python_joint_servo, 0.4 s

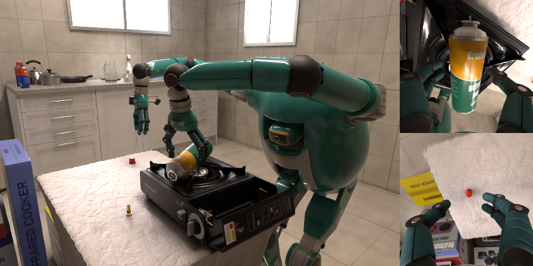R joints 132 110 -102 104 -79 82 120, 468 -472 890, 10 -2 -100, 18 98 0, 59, tips 0 -38 146, 12 38 146, -12 37 147. L joints 135 29 -90 65 -60 87 -6, 532 -63 901, -15 -6 -99, 37 -93 0, 84, tips 0 51 145, 12 -50 147, -12 -50 147. Torso joints 348. Camera 999 571 1190, -61 -75 -27, -77 63 0
right.servo_j([2.307, 1.919, -1.779, 1.816, -1.377, 1.430, 2.102])
right.gripper.move(0.059)
right.move_thumb(0.000, -0.038, 0.146)
right.move_index(0.012, 0.038, 0.146)
right.move_middle(-0.012, 0.037, 0.147)
left.servo_j([2.358, 0.514, -1.579, 1.131, -1.046, 1.520, -0.112])
left.gripper.move(0.084)
left.move_thumb(0.000, 0.051, 0.145)
left.move_index(0.012, -0.050, 0.147)
left.move_middle(-0.012, -0.050, 0.147)
torso.move(0.348)

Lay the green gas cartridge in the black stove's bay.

right.move_thumb(0.000, -0.039, 0.146)
left.servo_j([2.355, 0.514, -1.580, 1.133, -1.049, 1.516, -0.111])
left.gripper.move(0.046)
left.move_thumb(0.000, 0.037, 0.145)
left.move_index(0.012, -0.034, 0.147)
left.move_middle(-0.012, -0.034, 0.147)
